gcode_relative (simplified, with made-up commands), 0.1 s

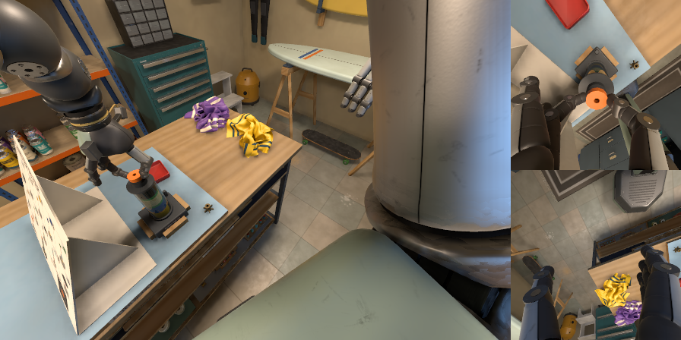R 347 -501 363, 0 0 -100, 0 100 0, 126, tips 0 -75 145, 23 74 147, 0 74 147, -23 74 147. L 523 72 236, 1 0 -100, -48 -88 -1, 26, tips 0 24 144, 23 -87 141, 0 -19 146, -23 -78 145. Base. Camera 122 -39 579, 57 -33 -75, -50 -87 0

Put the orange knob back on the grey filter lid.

T2 G91 G1 X0.3 Y0.6 Z0.3 A0.3 B-0.1 C-12.7 S10.9
